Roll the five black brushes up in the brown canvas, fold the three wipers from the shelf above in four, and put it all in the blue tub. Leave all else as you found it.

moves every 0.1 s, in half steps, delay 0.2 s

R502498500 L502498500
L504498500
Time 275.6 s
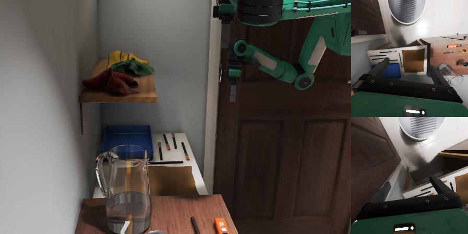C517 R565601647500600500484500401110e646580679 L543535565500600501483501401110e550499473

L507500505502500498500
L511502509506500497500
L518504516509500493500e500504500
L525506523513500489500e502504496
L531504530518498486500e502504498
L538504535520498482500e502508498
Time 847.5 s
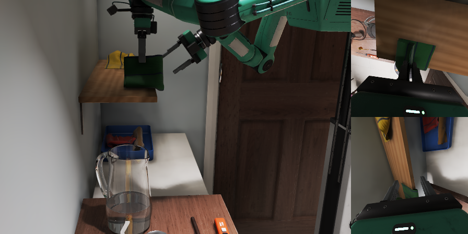C517 R496556585421560491560580506060e593558656 L477548545501600490489510599013e528504472

hold
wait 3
L502498496
hold
hold
L504498498
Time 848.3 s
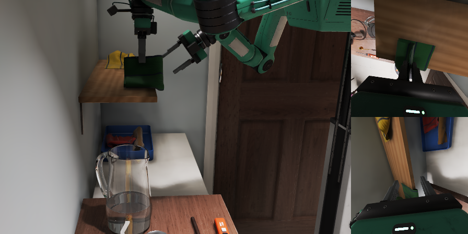C517 R496556584421560491560580506060e593558656 L477548546501599490489510599013e527503473

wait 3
R505500493500500502500 L502500500
R508502485500500504500 L502502502498500500500
R509504479500500504500 L503506506
R511508473500500504500 L503508510498500500500
R512510465501500506500 L500510514496500500500
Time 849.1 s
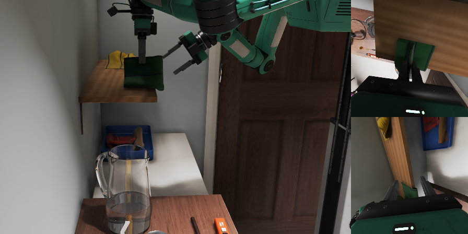C517 R497556582420559491559581506060e594559655 L477549546501599489489511599013e527503474

R515512457501500508500 L500512516496500500500
R517512458499500508500 L500512514496500500500
R517512456499500508500 L502514514496500500500
R513512455499500508500 L502514514496500500500
R511512455499500508500 L500516516496502500500
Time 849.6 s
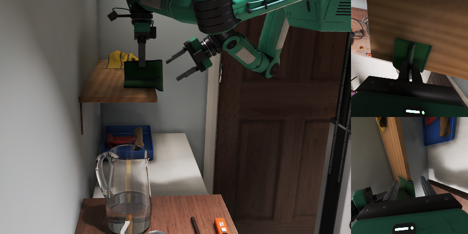C517 R500559573416554491554584506060e597562648 L476552550502599485489515598013e526504480

R509512457499500508500 L500516514496502500500
R509514457499500506500 L501516512
R507512455499498506500 L501518512498500502500
R505510454 L501518510496500502500
R502510462500500504500 L503516508
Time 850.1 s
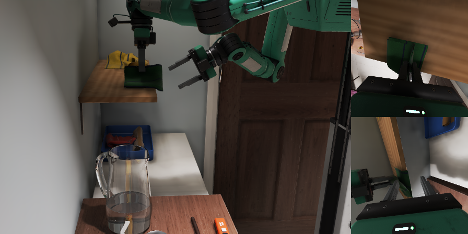C517 R502563561413548491548588505060e600565639 L476557555503598482490518598013e526504486

R502508468 L501512508
R503506476500500502500 L502508504498498500500
R504504484500500502500 L502506502
R503500490 L502502502500500500500
hold
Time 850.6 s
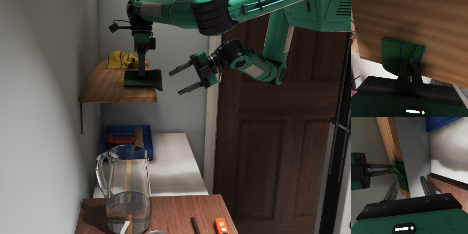C517 R502566552411545491545589505060e601567631 L476562557503598479489521597013e527506490

hold
L504498498
L504498498500500500510
hold
L502500500500500500517
L502500502
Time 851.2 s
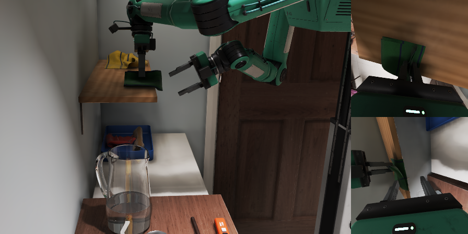C517 R502566551411545491545589505060e601567630 L476562557503598479490521597022e527506491

L502500504
L502494504502500500500
L504486504504500502504
L503476506506500503500
L501470506510500501500
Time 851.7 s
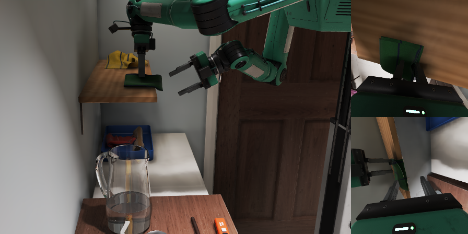C517 R502566551411545490545589505060e601567631 L475562558503598480490520597034e527506492

L505466495512496503500
L509464479515492508504
L511464461519486510500
L514464447521482513500
L515464441523480513500
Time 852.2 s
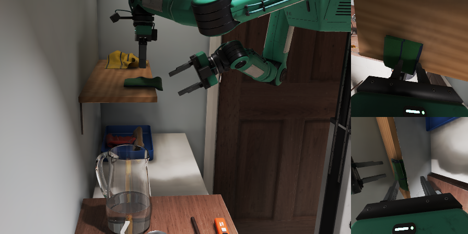C517 R502566551411545490545589505060e601567631 L476553557498600491485508598038e527505484

L517464444525480513500
L521470444521478513500
L527476443519478510503
L535484442517476508500
L543492441515472508500
